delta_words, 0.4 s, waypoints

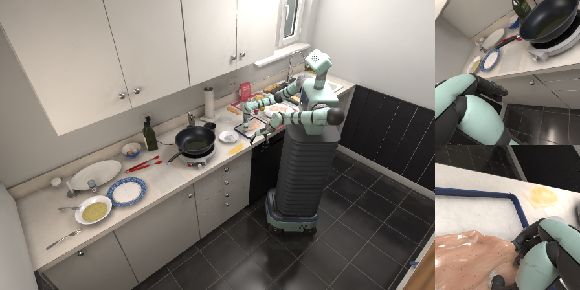R 202 1317 1840, 5 99 14, -32 15 -93, 19, tips 13 13 90, 15 54 91, 5 36 63. L 221 990 1258, 0 100 0, 100 0 -4, 81, tips 13 10 103, 18 -89 104, 3 -89 105. Base. Camera 1322, -2 62 78, 100 3 0

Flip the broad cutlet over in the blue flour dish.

R right 2 down 2 away 4 tipaway 0 close 3t500500500i501494501m500500500 L right 1 B500500500
